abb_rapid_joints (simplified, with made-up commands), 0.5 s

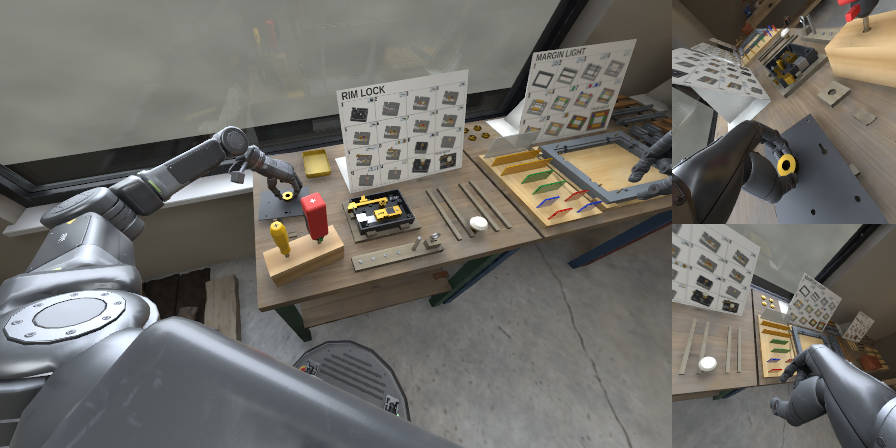R joints 89 63 -61 100 70 -85 33, 529 -345 282, -2 -2 -100, 100 0 -2, 14, tips 15 26 124, 16 67 125, 6 43 74, -10 40 66, -21 39 60. L joints 51 62 -51 80 102 -62 -57, 499 363 27, 0 0 -100, -50 87 0, 24, tips 17 -27 124, 24 -65 125, 7 -66 125, -10 -42 56, -22 -42 51. Torso joints 260. Base. Head 21 51. Camera 96 27 559, 54 23 -81, 36 -93 -2
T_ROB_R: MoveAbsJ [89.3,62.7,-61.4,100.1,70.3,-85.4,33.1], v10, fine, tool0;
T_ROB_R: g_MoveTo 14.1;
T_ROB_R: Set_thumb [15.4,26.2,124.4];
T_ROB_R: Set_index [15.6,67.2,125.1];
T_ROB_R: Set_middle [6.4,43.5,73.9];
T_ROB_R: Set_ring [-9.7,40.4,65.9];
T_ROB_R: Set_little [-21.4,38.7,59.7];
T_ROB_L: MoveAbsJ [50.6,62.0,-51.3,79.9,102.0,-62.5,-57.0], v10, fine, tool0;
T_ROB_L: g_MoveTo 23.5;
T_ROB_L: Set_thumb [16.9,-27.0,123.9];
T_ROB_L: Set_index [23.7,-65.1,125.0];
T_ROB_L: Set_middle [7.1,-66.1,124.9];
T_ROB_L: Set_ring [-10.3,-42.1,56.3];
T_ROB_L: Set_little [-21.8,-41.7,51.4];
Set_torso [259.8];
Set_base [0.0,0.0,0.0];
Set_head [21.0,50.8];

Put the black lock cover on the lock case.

T_ROB_R: MoveAbsJ [89.3,62.8,-61.4,100.2,70.4,-85.4,33.1], v10, fine, tool0;
T_ROB_R: g_MoveTo 14.2;
T_ROB_R: Set_thumb [15.2,26.3,124.4];
T_ROB_R: Set_index [15.9,67.0,125.0];
T_ROB_R: Set_middle [6.2,43.5,73.4];
T_ROB_R: Set_little [-21.2,38.7,59.7];
T_ROB_L: MoveAbsJ [51.9,62.7,-50.8,81.2,101.9,-64.2,-55.4], v40, fine, tool0;
T_ROB_L: g_MoveTo 8.7;
T_ROB_L: Set_thumb [18.3,-65.1,106.8];
T_ROB_L: Set_index [20.6,-45.2,117.9];
T_ROB_L: Set_middle [5.6,-45.9,115.8];
T_ROB_L: Set_ring [-10.2,-43.5,55.6];
T_ROB_L: Set_little [-21.7,-42.2,50.7];
Set_base [0.0,0.2,0.0];
